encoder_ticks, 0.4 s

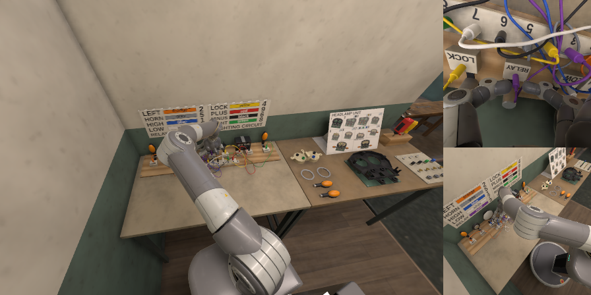R joints -21 73 -56 81 -87 -62 58, 751 -133 56, 23 0 -97, 8 100 2, 16, tips 0 -21 158, 30 127 154, 0 19 160, -30 125 156. Torso joints 868. Base. Camera 13 123 889, 64 -29 -71, -41 -91 0
1809,2873,1414,2965,1056,1345,2703,16,0,-21,158,30,127,154,0,19,160,-30,125,156,868,0,0,2048

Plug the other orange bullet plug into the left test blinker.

1792,2865,1403,2990,1051,1356,2695,18,0,-21,158,30,122,159,0,19,161,-30,126,156,868,0,0,2048
